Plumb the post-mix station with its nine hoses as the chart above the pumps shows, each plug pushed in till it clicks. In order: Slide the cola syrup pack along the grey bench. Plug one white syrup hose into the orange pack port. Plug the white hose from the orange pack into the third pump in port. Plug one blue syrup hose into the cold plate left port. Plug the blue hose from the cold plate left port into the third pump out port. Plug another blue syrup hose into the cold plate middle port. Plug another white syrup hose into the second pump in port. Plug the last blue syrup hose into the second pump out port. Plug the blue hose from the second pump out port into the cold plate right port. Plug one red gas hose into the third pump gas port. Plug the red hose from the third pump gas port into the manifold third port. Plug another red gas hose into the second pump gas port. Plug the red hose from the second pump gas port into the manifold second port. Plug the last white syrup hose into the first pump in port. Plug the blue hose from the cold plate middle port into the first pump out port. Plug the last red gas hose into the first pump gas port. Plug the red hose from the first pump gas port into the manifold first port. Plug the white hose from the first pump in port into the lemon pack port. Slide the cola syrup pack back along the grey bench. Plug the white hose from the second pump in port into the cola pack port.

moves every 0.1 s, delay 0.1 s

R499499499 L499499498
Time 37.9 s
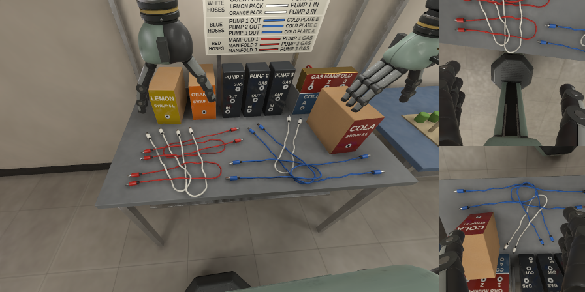C548 R601565347500600501401500486126t500425645i523574647m500574647r477574647e608488270 L477557335500600500599500512126t500576645i523426647m500426647r477426647e429481273

R499497498 L499497499
R499491498e499493502 L499492499e501493502
R499484498e500484502 L499485498e500485502
R499477499e499479503 L499478498e501479501
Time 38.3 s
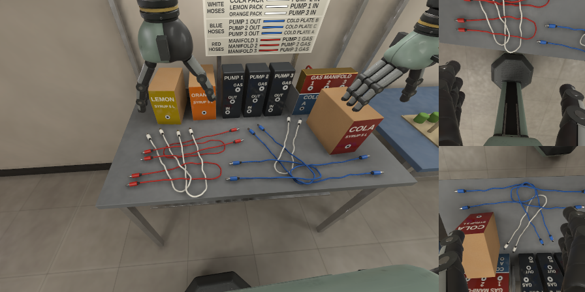C548 R601564347500600500401500487126t500425645i523574647m500574647r477574647e608489270 L477556335500600500599500512126t500576645i523426647m500426647r477426647e429482272

R499472498e496477502 L498473498e504478500
R499474498e496478502 L499474498e504479500
R499477499e498479503 L499477499e503480501
R499478499e498479503 L499478499e502479501
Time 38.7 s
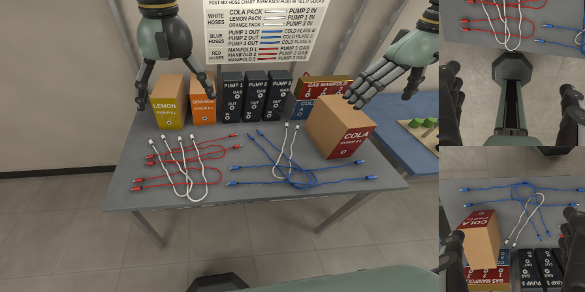C548 R601563347500600500401500487126t500425645i523574647m500574647r477574647e607489270 L477555335500600500599500512126t500576645i523426647m500426647r477426647e430481272

R499479499e499479503 L499479499e501480502
R499478499e499479502 L499479498e501480502
R499478498e499480502 L499479498e501480501
R499477498e499479502 L499478498e502479501
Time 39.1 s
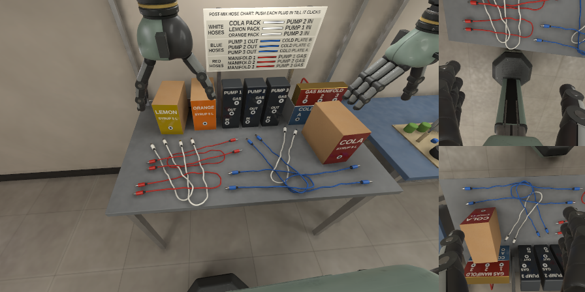C548 R601563347500600500401500487126t500425645i523574647m500574647r477574647e607489270 L477555335500600500599500512126t500576645i523426647m500426647r477426647e430481272

R499480498e500481503 L499481499e501481502
R499485499e502483503 L499485499e499483505
R499493499e502490503 Le498490504
hold
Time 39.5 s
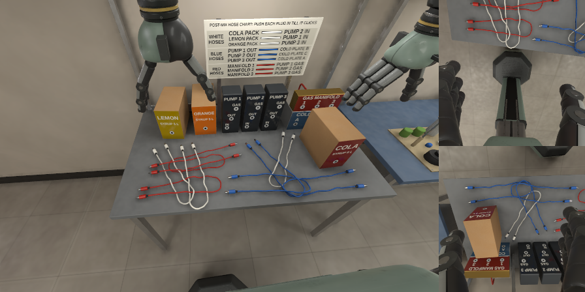C548 R602564347500600501401500486126t500425645i523574647m500574647r477574647e608489270 L477556335500600500599500512126t500576645i523426647m500426647r477426647e429481272

hold
hold
hold
hold
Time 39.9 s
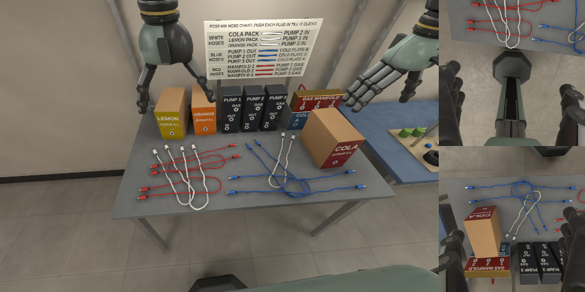C548 R602565347500600500401500486126t500425645i523574647m500574647r477574647e608488270 L477557335500600500599500512126t500576645i523426647m500426647r477426647e429481272

R499498498
R501498498
R505497497501501500500
R509497495502501500500
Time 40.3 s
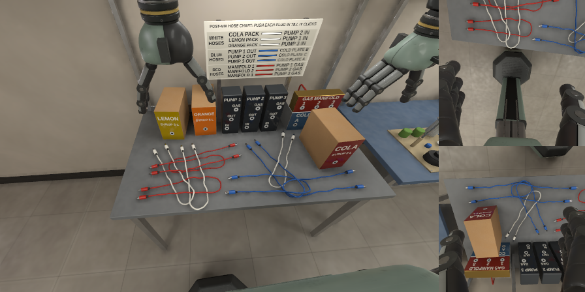C548 R602565347500600501401500487126t500425645i523574647m500574647r477574647e608488270 L477557335500600500599500512126t500576645i523426647m500426647r477426647e429481272

R513497493503501500500
R516497491503501500500e506501488
R519496490503501500500e506500486
R520497489504501500500e509502484 L498499498
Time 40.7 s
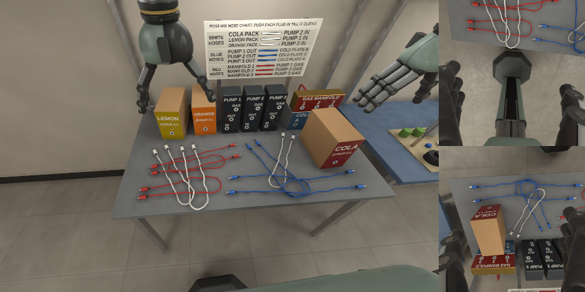C548 R609563344499600505401500488126t500425645i523574647m500574647r477574647e611489265 L477557335500600500599500512126t500576645i523426647m500426647r477426647e429481272

R522498488505502500500e512504481
R524500486505502500500e513506480
R525502485505502501500e514508479
R525505484505501501500e515510478
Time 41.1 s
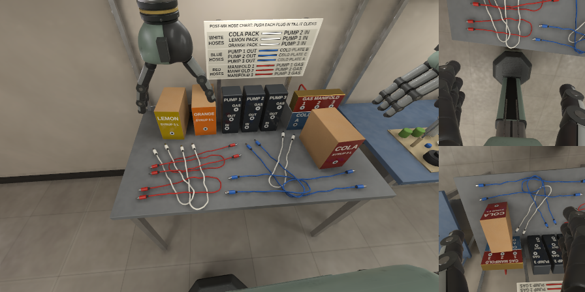C548 R619563340499599512400500491126t500425645i523574647m500574647r477574647e617490256 L477557335500600500599500512126t500576645i523426647m500426647r477426647e429481272

R524507483505501502500e516512477
R523510483505501502500e516515477
R520513484505500502500e517518478
R517516485505499503500e517521478
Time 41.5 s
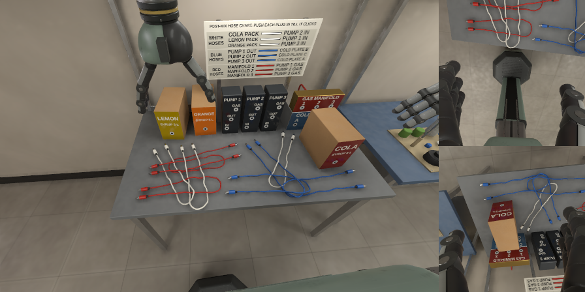C548 R630567333496598519400497492126t500425645i523574647m500574647r477574647e624496245 L477557335500600500599500512126t500576645i523426647m500426647r477426647e429481273

R513519487505499503500e517523479
R509523489506498503500
R505524491506497504500
R500525494506497504500e515529485
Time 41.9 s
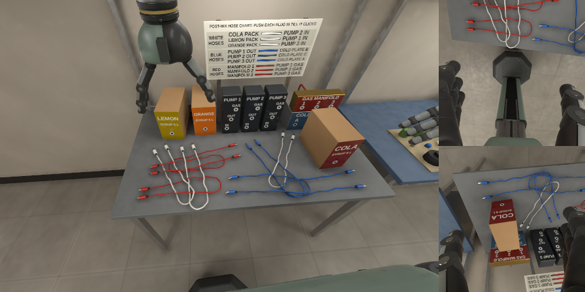C548 R635577329490596528401493489126t500425645i523574647m500574647r477574647e631506235 L477557335500600500599500512126t500576645i523426647m500426647r477426647e428481273

R495526497506496504500e515532489
R490527500506494504500e515535492
R486526504506493504500e513533496
R481524507506493504500e511531499
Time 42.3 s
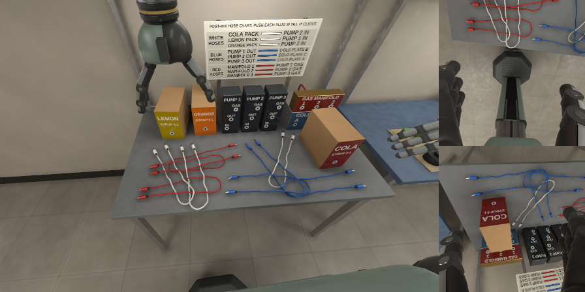C548 R633589329482592535403488481126t500425645i523574647m500574647r477574647e638520229 L477557335500600500599500512126t500576645i523426647m500426647r477426647e428481273

R476523509506492503500e510531502
R473519511507492503500e509532504
R471517513507491503500e508529507
R469514514507491502500e506525510
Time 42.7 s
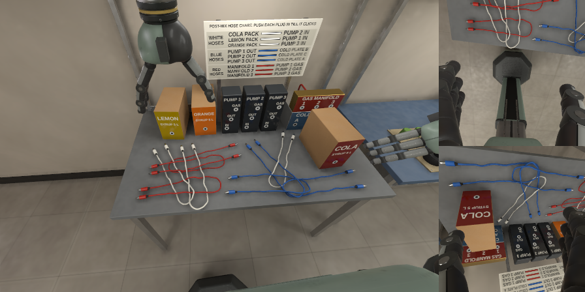C548 R623598334472587541406485469126t500425645i523574647m500574647r477574647e642533229 L477557335500600500599500512126t500576645i523426647m500426647r477426647e428481273

R468511514507491501500e505524511
R467508514507491501500e504524513
R468505513507491501500e502519514
R469503512506491500500e503515514
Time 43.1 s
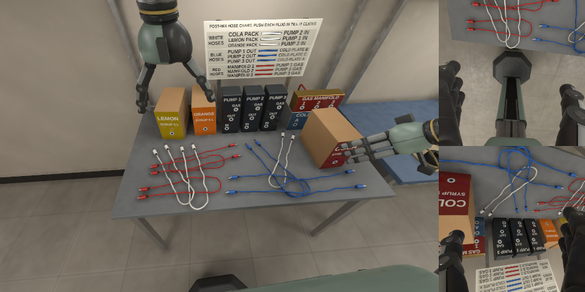C548 R609603340465582545412487455126t500425645i523574647m500574647r477574647e644544233 L477557335500600500599500512126t500576645i523426647m500426647r477426647e428481273

R469501511506492500500e501512515
R470499510506492500500e502513514
R473498509506492499500e501511514
R476498508505493499500e501507513
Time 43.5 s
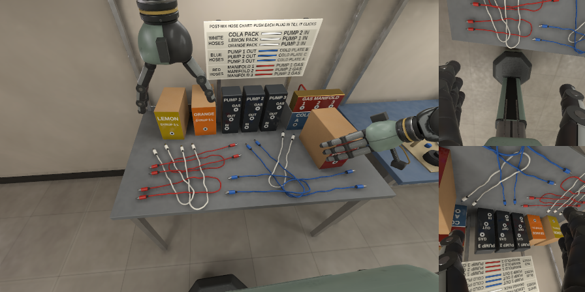C548 R596604346459578547418492443126t500425645i523574647m500574647r477574647e645550239 L477557335500600500599500512126t500576645i523426647m500426647r477426647e428481273

R478497507505494499500e501505512
R481497505504495499500e500504511
R483496504504496499500e500503510
R487497502503496499500e500503508
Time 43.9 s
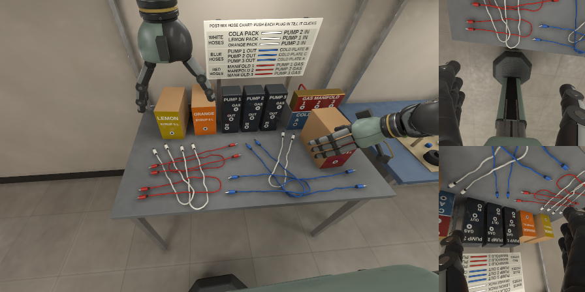C548 R588603349456576548423497436126t500425645i523574647m500574647r477574647e645552244 L477556335500600500599500512126t500576645i523426647m500426647r477426647e429481272

R490496501503497500500
R492498500502498500500
R495499500
hold
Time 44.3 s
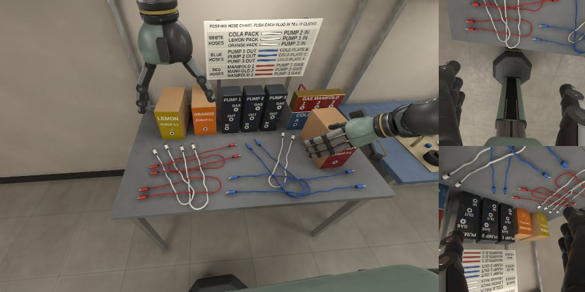C548 R584603350455574549426500433126t500425645i523574647m500574647r477574647e645553246 L477557335500600500599500512126t500576645i523426647m500426647r477426647e429481273

hold
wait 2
R499498498
R498497497
hold
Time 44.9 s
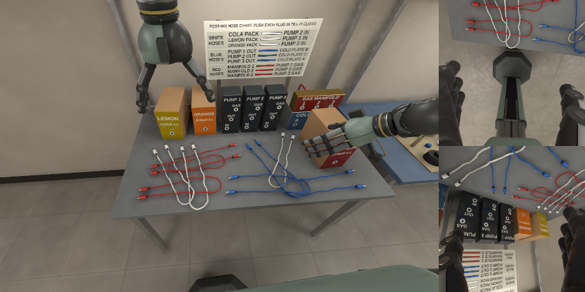C548 R584602350455574549426500433126t500425645i523574647m500574647r477574647e645553246 L477557335500600500599500512126t500576645i523426647m500426647r477426647e429481273

hold
hold
L494502498499496500500
L488505498498491499500
L482508497496487499500
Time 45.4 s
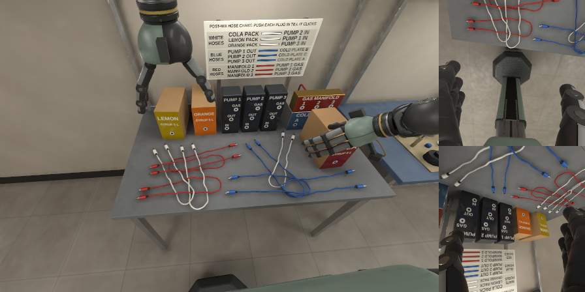C548 R583602350455574549426500433126t500425645i523574647m500574647r477574647e645553246 L476557335500600499599500515126t500576645i523426647m500426647r477426647e428481273

L479509497495484499500
L477510497495482498500e485506504
L478510497496482498500e484505500
L478510496496482498500e482507501
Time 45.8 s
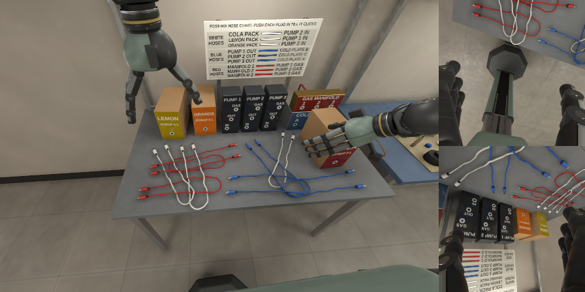C548 R583602350455574549426500433126t500425645i523574647m500574647r477574647e645553246 L468561334503600493593499537126t500576645i523426647m500426647r477426647e421484274

L478510496496483498500
L477510497496483497500
L477511497496483497500
L476511496496482497500
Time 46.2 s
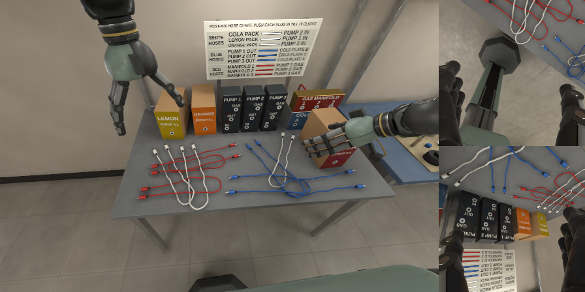C548 R584602350455574549426500433126t500425645i523574647m500574647r477574647e645553246 L459566333509599489580499560126t500576645i523426647m500426647r477426647e412487275

L477510496496482496500
L477510496497482496500
L478510496497483496500
L477511496497483496500
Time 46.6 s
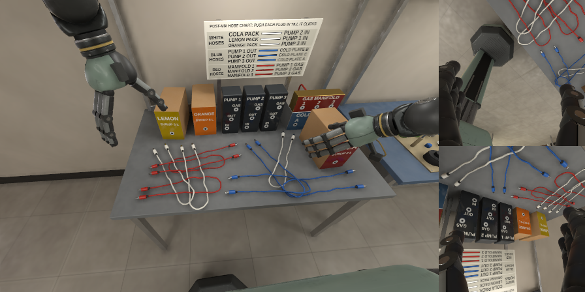C548 R584602350455574549426500433126t500425645i523574647m500574647r477574647e645553246 L450571332518597487561499579126t500576645i523426647m500426647r477426647e399494274

L477511496497482496500
L477510496498482495500
L477510496499482495500
L477511496499483495500
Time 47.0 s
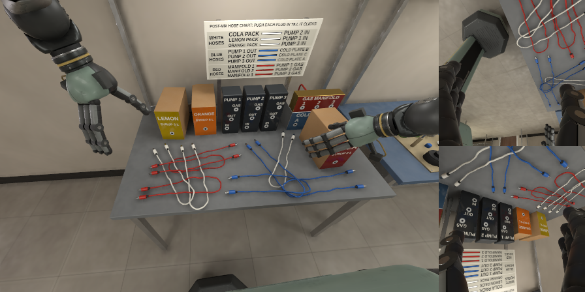C548 R584602350455574549426500433126t500425645i523574647m500574647r477574647e645553245 L441576331528595489538500593126t500576645i523426647m500426647r477426647e386502270

L478511496499483495500
L478511496499483495500e477518482
L478510496499483495500
L478510495500482495500
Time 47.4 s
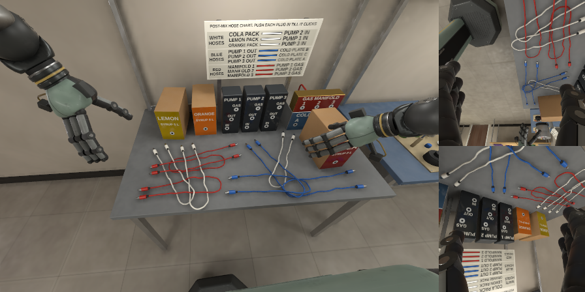C548 R584602350455574549426500433126t500425645i523574647m500574647r477574647e645553246 L431581330538593496512500599126t500576645i523426647m500426647r477426647e375511262

L478511495500482495500
L478510496501483495500
L478511496501483495500
L478511495501482495500
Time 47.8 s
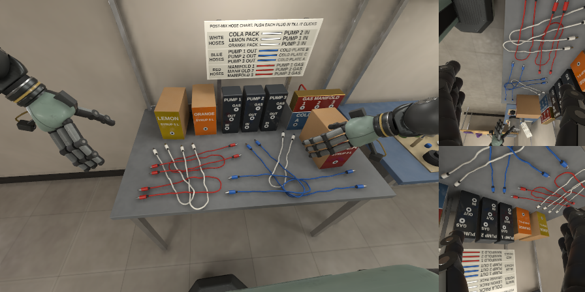C548 R584602350455574549426500433126t500425645i523574647m500574647r477574647e645553246 L422585329544589507486500599126t500576645i523426647m500426647r477426647e365521252

L478510495501482496500
L479510496502483496500
L479510496503483496500
L479511495503482495500
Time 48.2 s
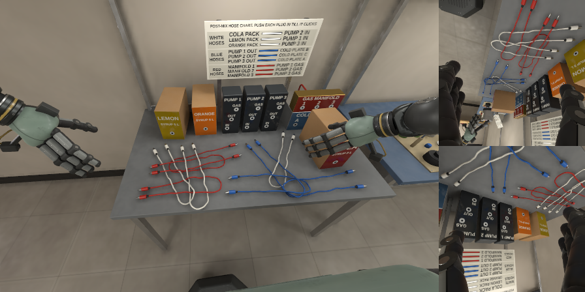C548 R584602350455574549426500433126t500425645i523574647m500574647r477574647e645553246 L413590328547586521460500592126t500576645i523426647m500426647r477426647e358532241

L479511495503482495500
L479511495503483496500
L479511496503483497500
L480511496503482497500
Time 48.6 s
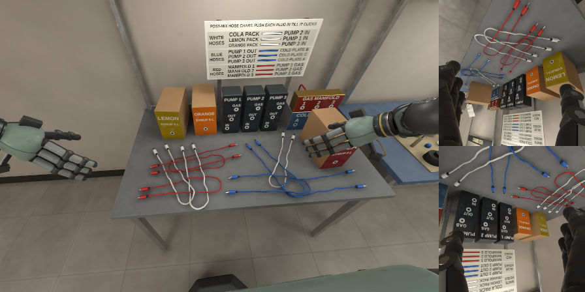C548 R584602350455574549426500433126t500425645i523574647m500574647r477574647e646553246 L404595327545581537437500578126t500576645i523426647m500426647r477426647e355545228

L480510496504482497500
L481510496504483497500
L482510495504484497500
L486507496503488498500
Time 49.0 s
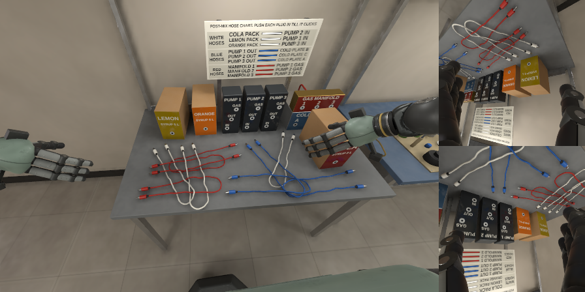C548 R584602350455574549426500433126t500425645i523574647m500574647r477574647e645553246 L395600326537577552419500558126t500576645i523426647m500426647r477426647e355556217

L490505497502491499500
hold
L499500499501499500500
hold
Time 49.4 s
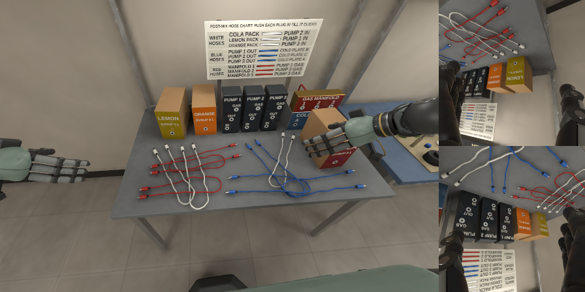C548 R584602350455574549426500433126t500425645i523574647m500574647r477574647e645553246 L390602325531574559411500547126t500576645i523426647m500426647r477426647e356562211

hold
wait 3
L501499498
hold
hold
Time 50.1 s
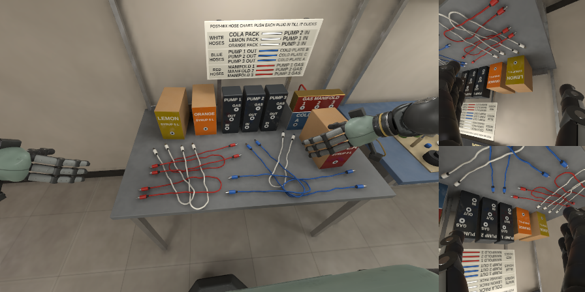C548 R584602350455574549426500433126t500425645i523574647m500574647r477574647e645553246 L390602325531574559412500547126t500576645i523426647m500426647r477426647e356562210

hold
B500498500
B501494500
B503487500
B505480499
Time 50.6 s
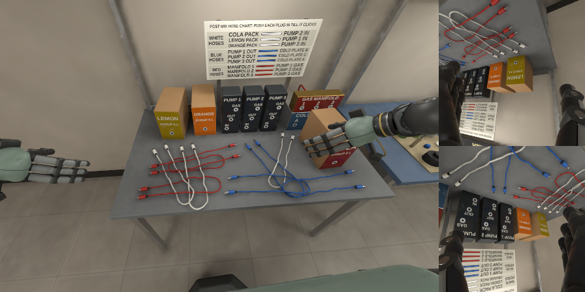C548 R584602350455574550426500433126t500425645i523574647m500574647r477574647e646553246 L390602325531574560412500547126t500576645i523426647m500426647r477426647e357562211

B507473499
B508467499
B509461499
B510455499
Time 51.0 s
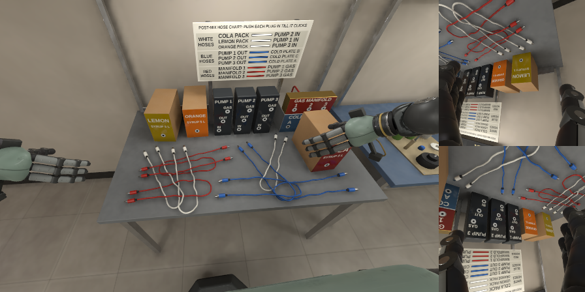C548 R584602351455574549426500433126t500425645i523574647m500574647r477574647e644553246 L391602325531574559412500547126t500576645i523426647m500426647r477426647e355562210

B511450499
B513445499
B514441498
B514438498
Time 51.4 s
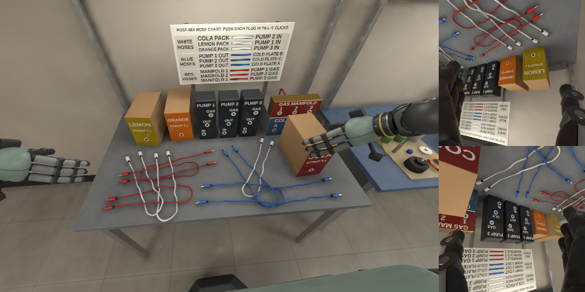C548 R584602351455574550426500433126t500425645i523574647m500574647r477574647e643553246 L390602325531574560412500547126t500576645i523426647m500426647r477426647e354562210

B515435498
B516431498
B516429498
B516430499
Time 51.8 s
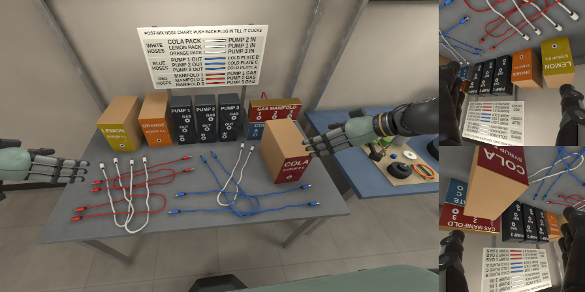C548 R584602350455574550426500433126t500425645i523574647m500574647r477574647e642553245 L390602325531574559412500547126t500576645i523426647m500426647r477426647e353562209

B516429498
B516430498
B516430498
B516433499
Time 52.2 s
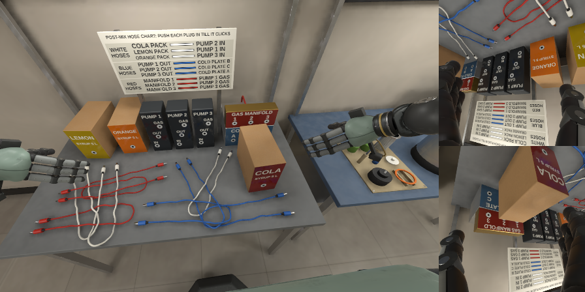C548 R584602350455574549426500433126t500425645i523574647m500574647r477574647e642553245 L390602325531574559412500547126t500576645i523426647m500426647r477426647e353562209

B515435498
B514438498
B513442498
B513446499
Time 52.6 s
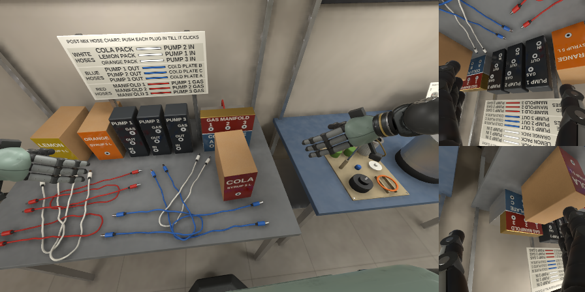C548 R584602350455574549426500433126t500425645i523574647m500574647r477574647e642553245 L390602325531574559412500547126t500576645i523426647m500426647r477426647e353562209

B512450499
B510456499
L498500499 B509461499
B507467499
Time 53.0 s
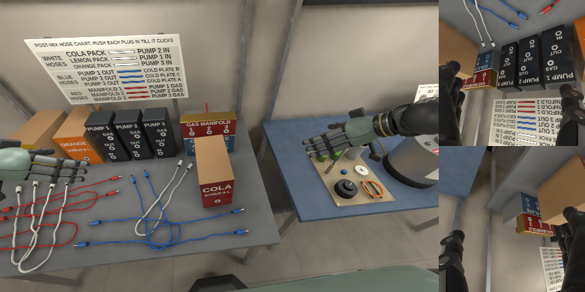C548 R584602350455574549426500433126t500425645i523574647m500574647r477574647e643553245 L390602325531574559412500547126t500576645i523426647m500426647r477426647e353562209

B506474499
B504481499
B503488500
B501494500
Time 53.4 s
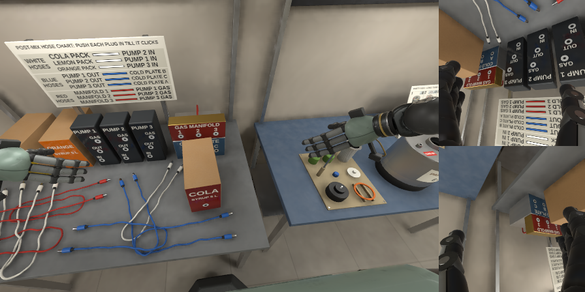C548 R583602350455574549426500433126t500425645i523574647m500574647r477574647e644553246 L390602325531574559412500547126t500576645i523426647m500426647r477426647e355562210

hold
hold
hold
hold
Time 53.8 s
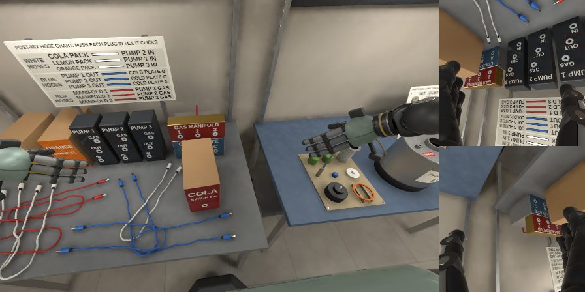C548 R584602350455574550426500433126t500425645i523574647m500574647r477574647e646553246 L390602325531574559412500547126t500576645i523426647m500426647r477426647e357562211

hold
Li500499500r500499500
Li500493497r500493497
Li500486493r500486493
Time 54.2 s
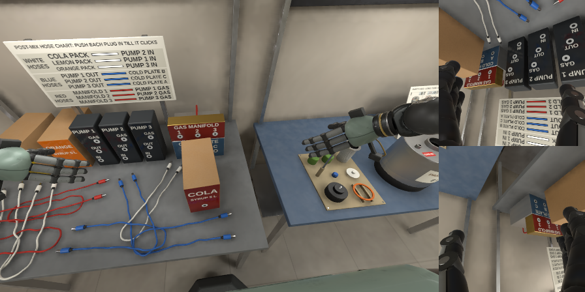C548 R584602350455574549426500433126t500425645i523574647m500574647r477574647e645553246 L390602325531574559412500547126t500576645i523425646m500426647r477425646e356562210

Li500482490r500482490
Li500479487r500479487
Li500485489r500485489
Li500490492r500490492
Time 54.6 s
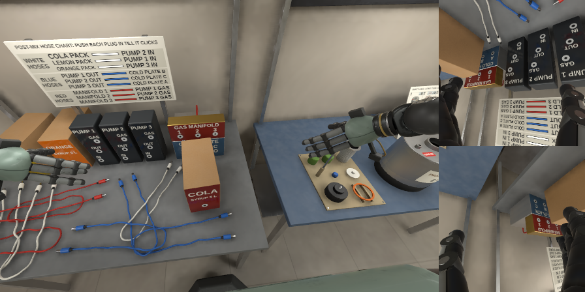C548 R584602350455574549426500433126t500425645i523574647m500574647r477574647e645553246 L390602325531574559412500547126t500576645i523405635m500426647r477405635e356562211

hold
hold
Ri500501500r500501500
Ri500508497r500508497
Ri500514493r500514493
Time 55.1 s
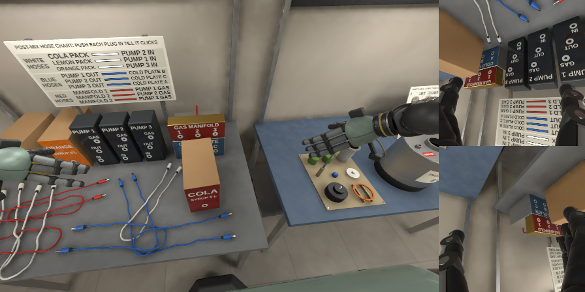C548 R584602350455574549426500433126t500425645i523575647m500574647r477575647e645553246 L390602325531574559412500547126t500576645i523398630m500426647r477398630e356562210

Ri500524485r500524485
hold
Ri500515489r500515489
Ri500508494r500508494
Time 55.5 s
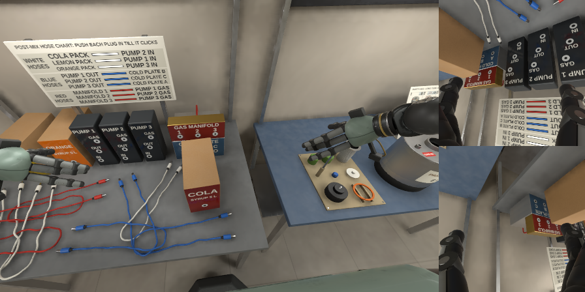C548 R584602350455574549426500433126t500425645i523597634m500574647r477597634e645553246 L390602325531574559412500547126t500576645i523398629m500426647r477398629e356562210

hold
hold
R490507500501496500500t500503500m500498500 Lt500497500m500503500
R479515501501492501500t500506500m500494500 L501501499500501500500t500494500m500506500
